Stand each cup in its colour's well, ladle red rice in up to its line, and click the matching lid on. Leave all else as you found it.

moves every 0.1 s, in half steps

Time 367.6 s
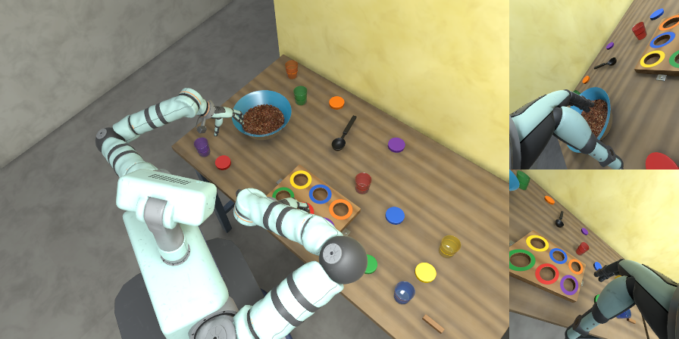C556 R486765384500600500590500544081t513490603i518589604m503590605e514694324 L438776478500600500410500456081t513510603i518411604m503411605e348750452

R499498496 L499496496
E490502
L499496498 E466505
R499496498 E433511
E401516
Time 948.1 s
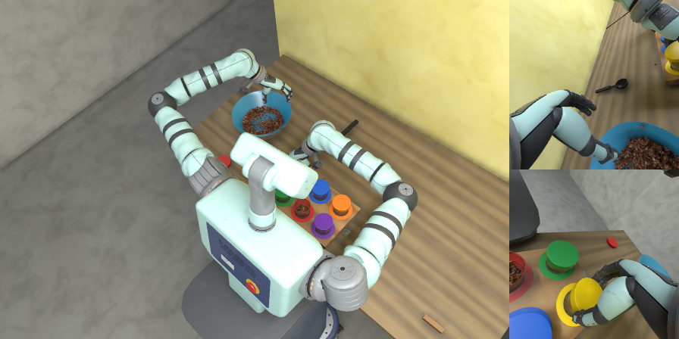C556 R496798443510598485408514536053t513507605i517573605m503573605e562757388 L481774503500600500400500500067t513501605i518420605m504421605e392737473

R502502493508500506500
R502506493515500509500t499509499
R503508495519500510500
R502506496519500513500t499506499i500496500m500497500
R502502496512500508500t500502500i500499500m500499500
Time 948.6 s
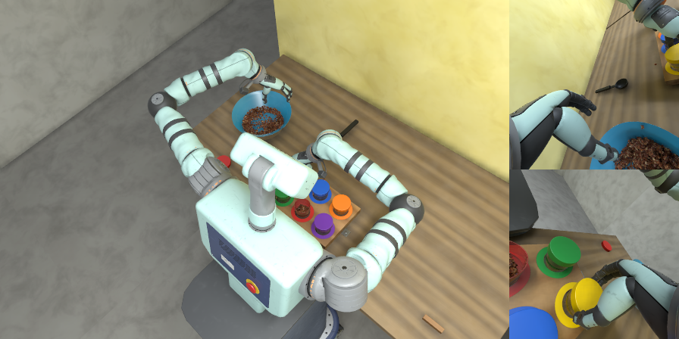C556 R497801442500600499407501537054t512507604i517573605m503573605e566764383 L481774503500600500400500500067t513501605i518420605m504421605e392737473

R499498496505500503500t501500500i500501500m500501500
Rt501499501i500502500
Rt501498500i500502500m500502500
Rt500498500i500503500m500503500
R500498497t500495500i500505500m500505500
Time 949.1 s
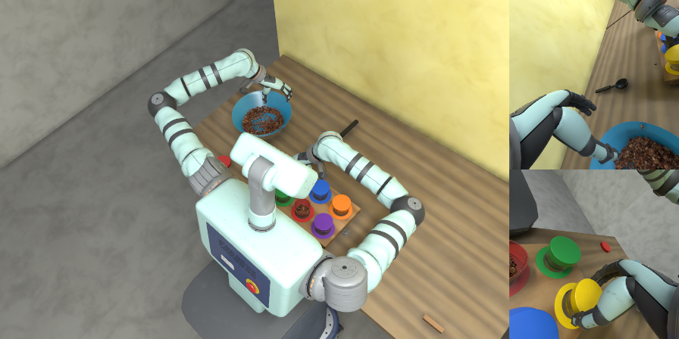C556 R496801442500600500407500537060t513504605i517576605m503576605e567766382 L480774503500600500400500500067t513501605i518420605m504421605e392737473

Rt500495500i500504500
hold
Rt500498500
R500496497
R500488497
R499480498
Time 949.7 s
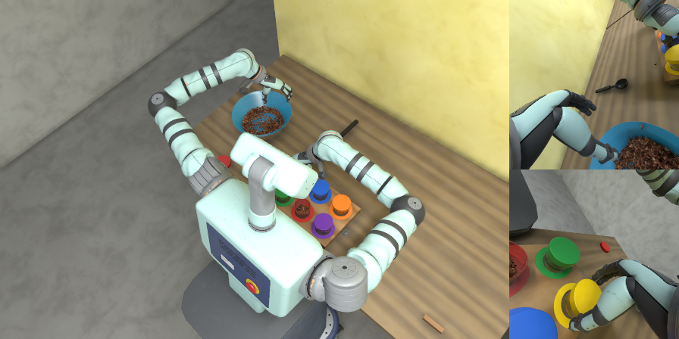C556 R496799442500600500407500537068t513499605i518579605m503579605e567765382 L481774503500600500400500500067t513501605i518420605m504421605e392737473

R500474497
R506468492500502500500
R522458482500506500500
R538452471500512500500
R557460456500520500500
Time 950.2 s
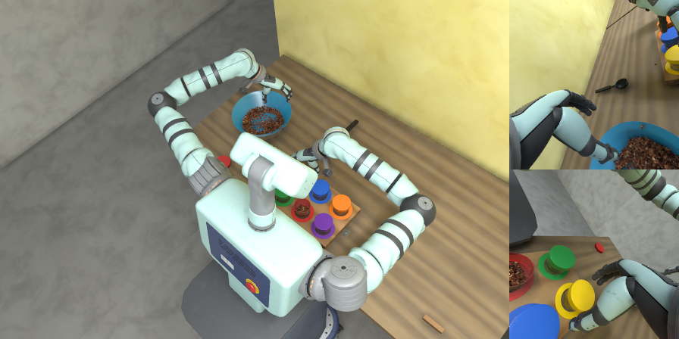C556 R503790438500600500410500543068t513499605i518580605m503580605e572759379 L480774503500600500400500500067t513501605i518420605m504421605e392737473

R572474446500526500500
R581482441498528501500
R583486440497530500500e554492412
R583486440499530498500
R583486440500530500500
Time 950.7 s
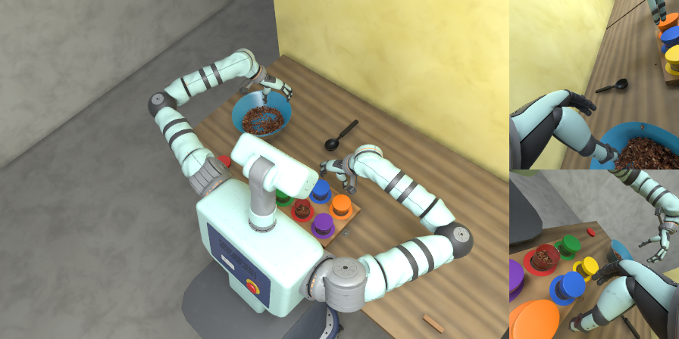C556 R525785423500600501425499566068t513499605i518580605m503580605e588755356 L481774503500600500400500500067t513501605i518420605m504421605e392737473

R584488439498530501500
R584488439497532500500 L499496496
R583486440499532498500
R583486440499530498500
R584488439498530501500
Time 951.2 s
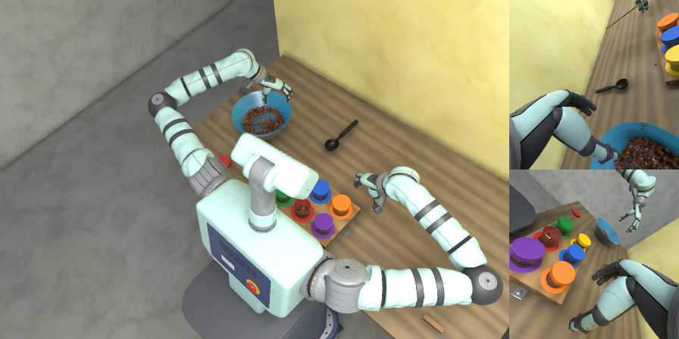C556 R547782407500600501447499585068t513499605i518580605m503580605e594749326 L481774503500600500400500500067t513501605i518420605m504421605e392737473

R584488439498530501500
R583486440499530498500
R583486440499530498500
R580486442499530498500
R571488447499528498500
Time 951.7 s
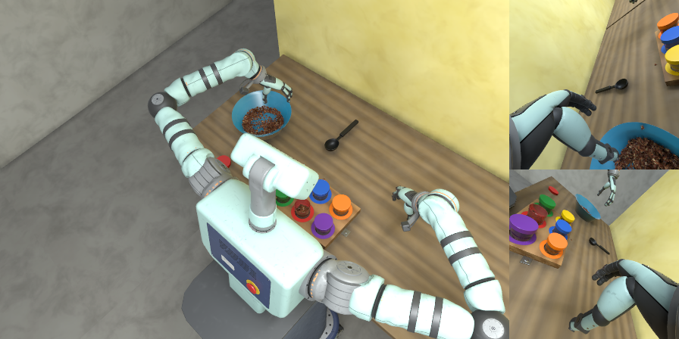C556 R570779391500600500474500596068t513499605i518580605m503580605e587738298 L481774502500600500400500500067t513501605i518420605m504421605e392737473

R554490461500520500500
R535492474500514500500
R517496486
hold
hold
hold
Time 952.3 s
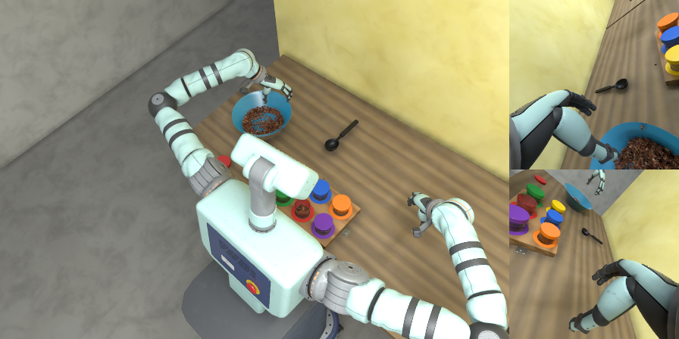C556 R577779386500600500482500598068t513499605i518580605m503580605e582732291 L481774503500600500400500500067t513501605i518420605m504421605e392737473

R497492497 L497492497
R497478497e501496502 L497476497e501496502
R497460497502500499500e500488500 L496460495502500499500e501488502
R499450496e500482500 L496450495e501482502
R499452496e501478502 L496450495e505478503
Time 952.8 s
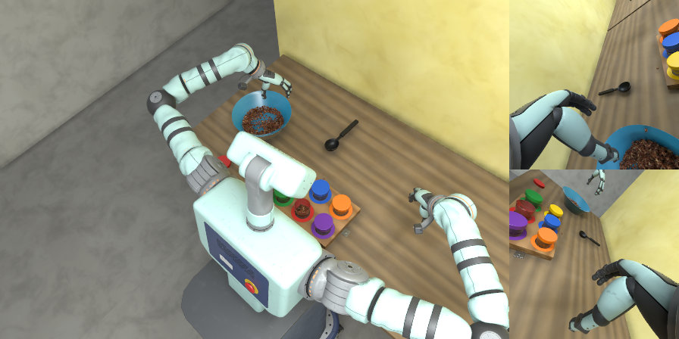C556 R576771386500600501482499598068t513499605i518580605m503580605e582729290 L480766502501600500400501500067t513501605i518420605m504421605e392734473

R497456497e501474504 L497454497e507476502
R500458500e501474504 L500458500e507474502
R500462500e501476504 L500464500e506474501
R500462500e499474506 L500462500e507472499
R499460498e499472506 L500460500e507470499
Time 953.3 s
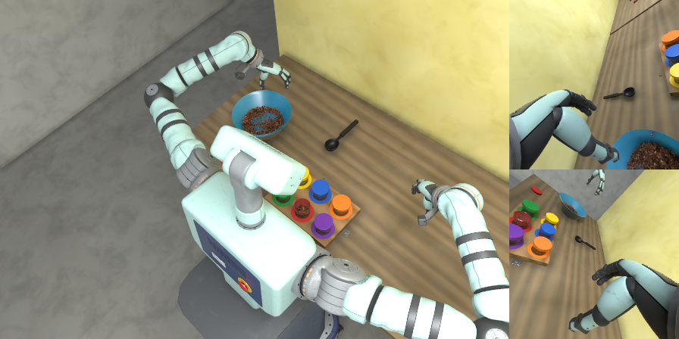C556 R576760386500600501482499598068t513499605i518580605m503580605e581721290 L480755502501600500400501500067t513501605i518420605m504421605e393725472

R500468497e499474506 L499468498e507472499
R502484499500500500500 Le506484501
R500496500498500501500
L502502499498500501500
R500496500
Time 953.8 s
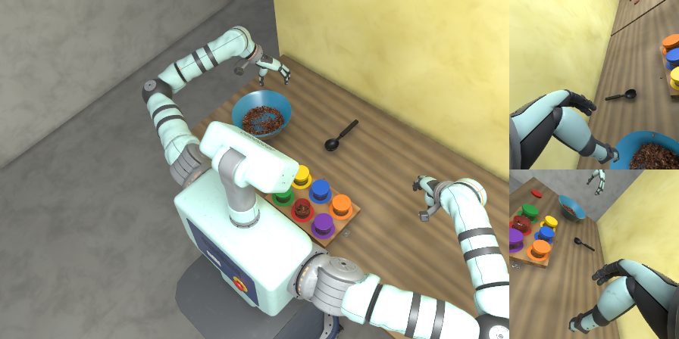C556 R577756386499600500482500598068t513499605i518580605m503580605e581718291 L481752502500600500400500500067t513501605i518420605m504421605e394722472

L500494500
hold
hold
hold
hold
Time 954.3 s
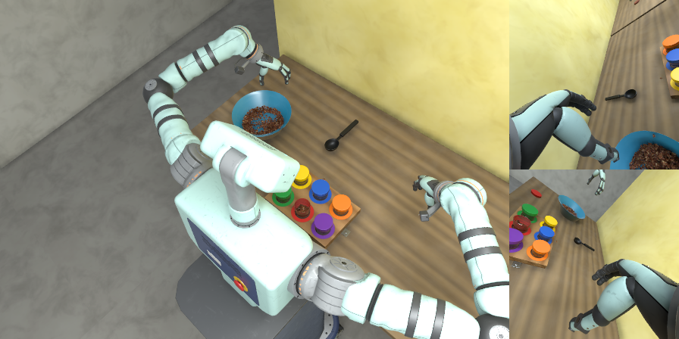C556 R576756386500600500482500598068t513499605i518580605m503580605e581718291 L481751502500600499400500500067t513501605i518420605m504421605e394722472

hold
B498502500
L497496497 B491511499
B482523499
L484496500502500499500 B474532499
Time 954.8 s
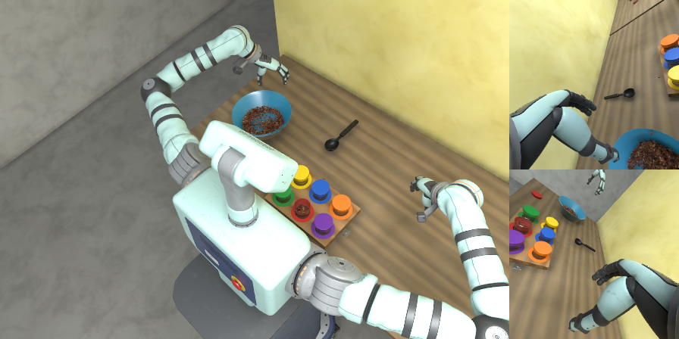C556 R573757386499600500482500598068t513499605i518580605m503580605e575717291 L477751503499600500400499500067t513501605i518420605m504421605e387721473

L478498502 B471535498
B474531498
B483521499
hold
hold
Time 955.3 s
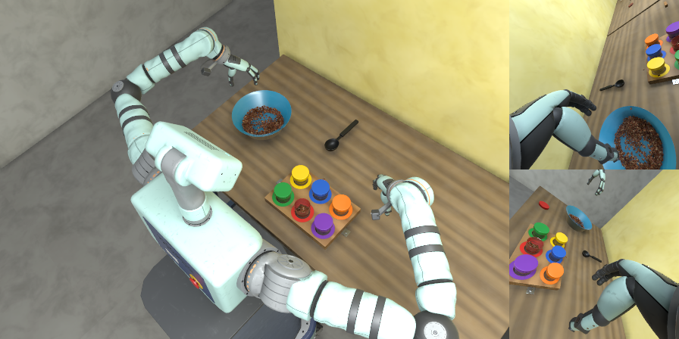C556 R550755388501600500483500598068t513499605i518580605m503580605e557718292 L455751505501600500400501500067t513501605i518420605m504421605e372722475

hold
hold
hold
hold
hold
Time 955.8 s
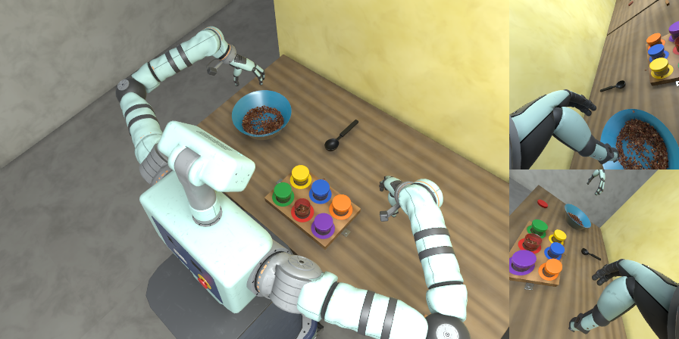C556 R554756388500600500483500599068t513499605i518580605m503580605e558717292 L459751504500600500400500500067t513501605i518420605m504421605e371721475

hold
hold
hold
hold
L495496497
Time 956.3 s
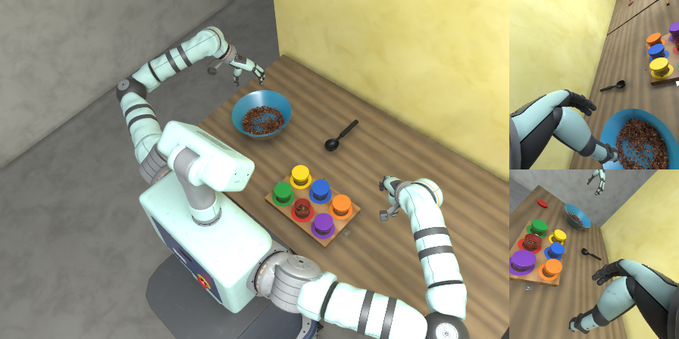C556 R554756388499600500483500598068t513499605i518580605m503580605e558718293 L459751505500600500400500500067t513501605i518420605m504421605e372722475

hold
hold
hold
hold
hold
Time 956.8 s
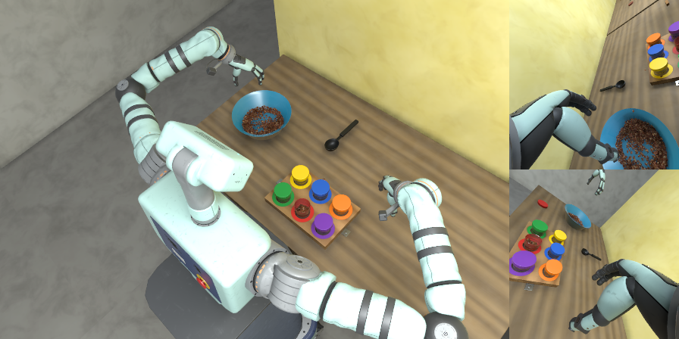C556 R554756388500600500483500598068t513499605i518580605m503580605e558718293 L459751505500600500400500500067t513501605i518420605m504421605e372722475

hold
hold
hold
hold
L492506491500506500500t500503500i500497500m500497500
L483518483500512500500
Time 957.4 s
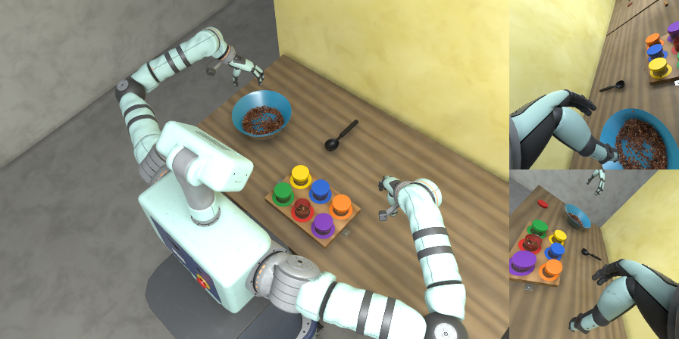C556 R554756388500600500483500598068t513499605i518580605m503580605e558718293 L458752504500600500400500502069t513501605i518420605m504420605e371722475

L471532472500522500500m500497500
L462544461500530500500t500501500
L455552455500534500500
L453556453500536500500
L453556453498538501500
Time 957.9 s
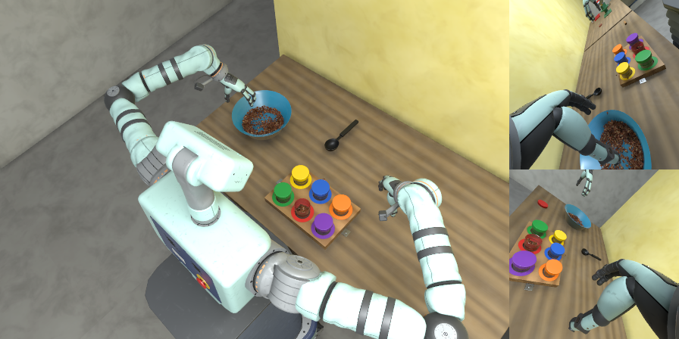C556 R554756388500600500483500598068t513499605i518580605m503580605e558718293 L448765494500600501404500529074t513504605i518417605m503417605e362723470

L453558453498538501500
L455558452500538500500
L455556452500538500500
L452556451498538501500
L453558453498536501500
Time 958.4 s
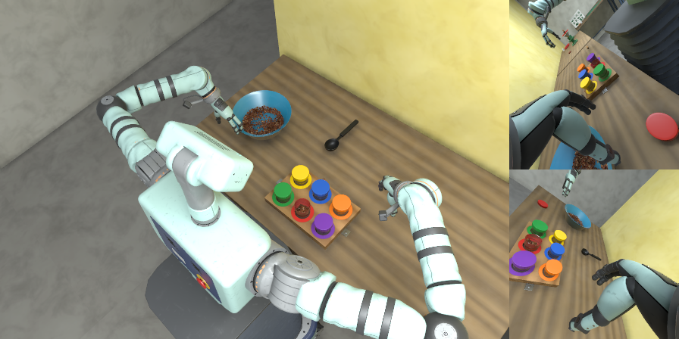C556 R554756388500600500483500598068t513499605i518580605m503580605e558718293 L436782481500600500421500561074t513504605i518417605m503417605e355728464

L457560455498532501500
L461562459500528500500
L468564467501520502500
L475564474500510503500
L483552483
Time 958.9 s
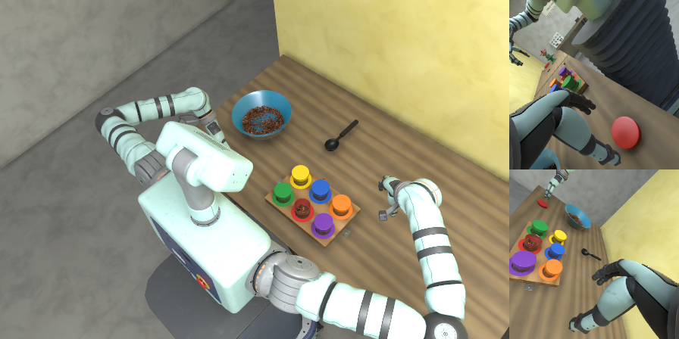C556 R554756388500600500483500598068t513499605i518580605m503580605e558718293 L426800472500600500436500577074t513504605i518417605m503417605e352738460

L490534491
L496514495
hold
hold
hold
hold
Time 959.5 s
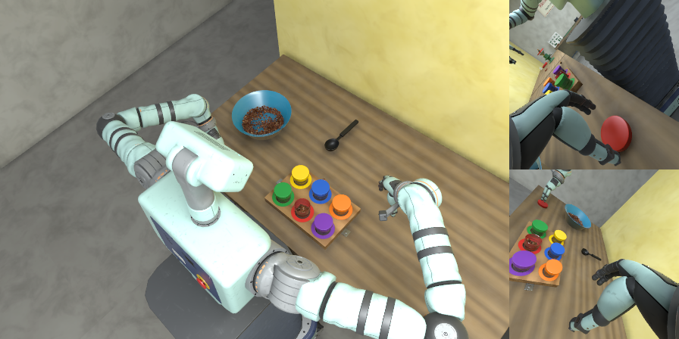C556 R554756388500600500483500598068t513499605i518580605m503580605e558718293 L425805471499600500436500577074t513504605i518417605m503417605e351741459

L499504498
L500514497
L499526496
L499532496t500498500i500502500m500503500
L499534496m500501500
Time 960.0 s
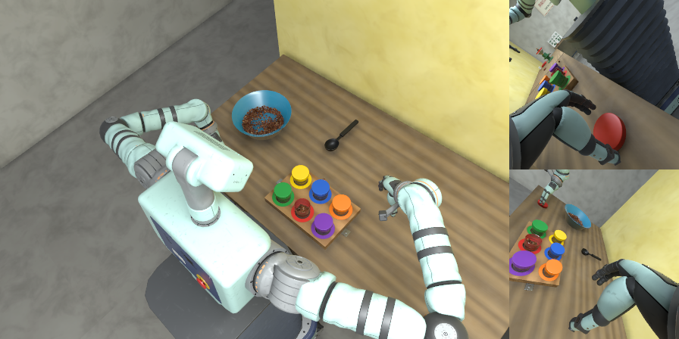C556 R554756388500600500483500598068t513499605i518580605m503580605e558718293 L425812470499600500436500577072t513503605i518419605m503419605e352745458

L499530498t500493501i500504501m500502500
L499520498t500501500i499500500
L499512498t500497500i500502500m500502500
L499504498t500501499i500500499m500501500
Lt500499500i501500500m500501500
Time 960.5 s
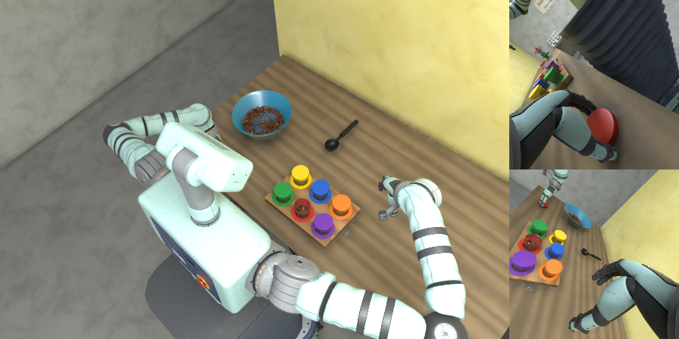C556 R554756388500600500483500598068t513499605i518580605m503580605e558718293 L425816470499600500436500577067t513500605i518421605m503420605e353749457

Lt500495500i500503500m500503500
Lt500499500i500501500m500501500
Lt500496500i500504500m500501500
Lt500498500m500504500
Lt500497500i500504500m500505500
Lt500497500i500504500m500505500
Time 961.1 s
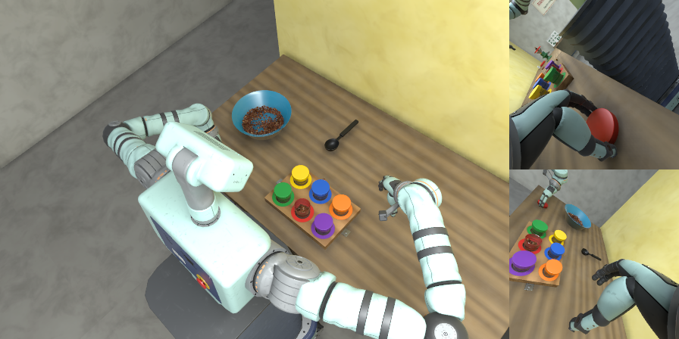C556 R554756388500600500483500598068t513499605i518580605m503580605e558718293 L425816470499600500436500577058t513496605i518425606m504425605e353749457

Li500504500m500505500
Lt500502500i500499500m500505500
Lt500501500i499500500m500500499
Lt500495500i500503500m500500499
L499494498t500490500i500506500
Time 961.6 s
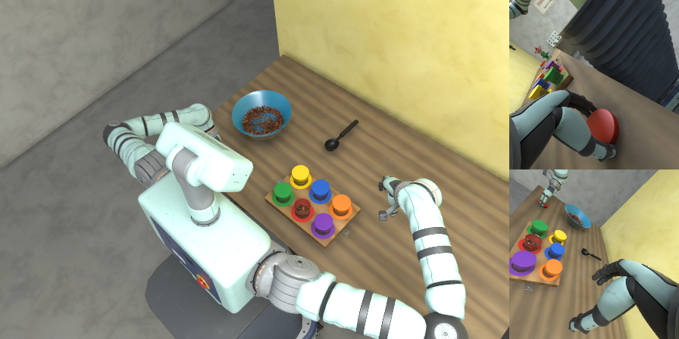C556 R554756388500600500483500598068t513499605i518580605m503580605e558718293 L425816470499600500436500577056t513496605i518427606m504428605e353749457

L502482496i500505500m500502500
L505462493m500503501
L509434490i500505500
L514414486500502500500
L523412478499504498500
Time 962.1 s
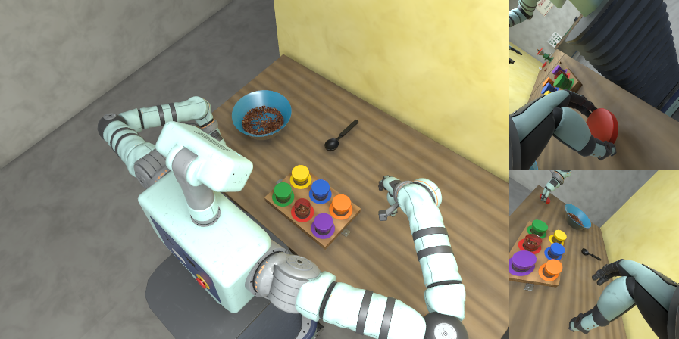C556 R554756388500600500483500599068t513499605i518580605m503580605e558718293 L427803469499600500437499577054t513494605i518428606m504428606e352740459

L536422468499506498500
L554448455500510500500
L569474443500514500500
L580488434499518498500
L583496428499518498500
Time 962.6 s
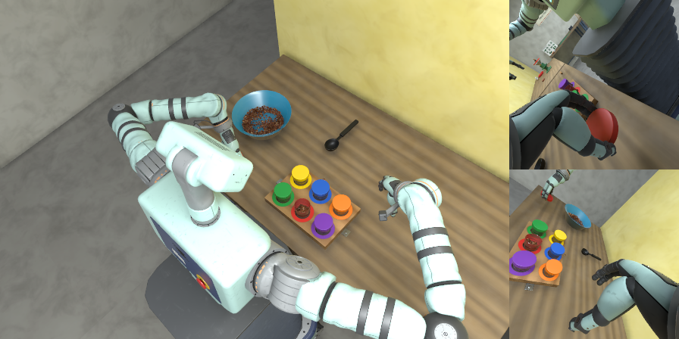C556 R554756388500600500483500599068t513499605i518580605m503580605e558718293 L443792456499600501446499584054t513494605i518428606m504428606e362741467

L585498427499520498500
L585498427499520498500e603564527
L585498427499520498500e612558519
L585498427499520498500e617548512
L585496427500518497500e620538504
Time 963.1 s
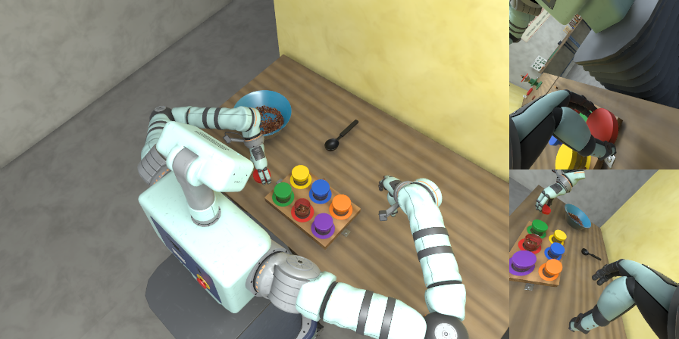C556 R554756388500600500483500599068t513499605i518580605m503580605e558717293 L467792436499600500462500593054t513494605i518428606m504428606e390756474

L585496427500518497500e621532496
L583498428499520498500e623526486
L582500430499520498500e619520477
L576504435499516498500t501492500i499505500m500503499e606516472
L565508444499514498500e587514467
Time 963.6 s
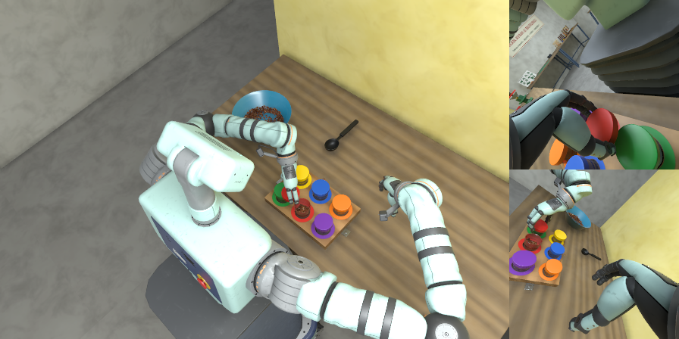C556 R554756388500600500483500599068t513499605i518580605m503580605e558718293 L489792417499600500479500598054t513494605i518428606m504428606e423762470

L545512460500510497500
L523512478
L508508491
hold
L497498500
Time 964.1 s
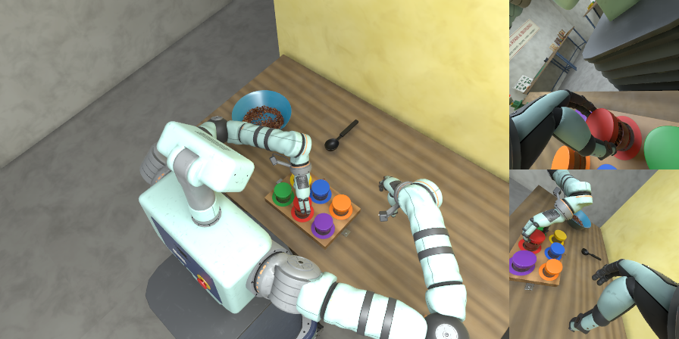C556 R554756388500600500483500598068t513499605i518580605m503580605e558717292 L496795411500600500483500599054t513494605i517428605m503428605e431764466

hold
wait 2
L496496501
L494496502
hold
hold
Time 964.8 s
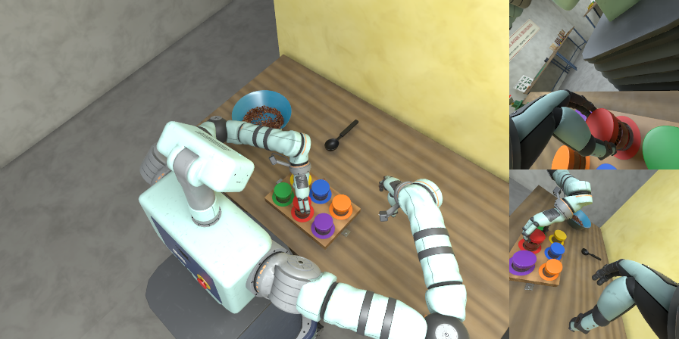C556 R554756388500600500483500598068t513499605i518580605m503580605e558717292 L496795412500600500483500599054t513494605i517428605m503428605e430764466

hold
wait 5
L502506496510500509500
L505512493518500519500
L503512495517500517500
L500512497512500511500
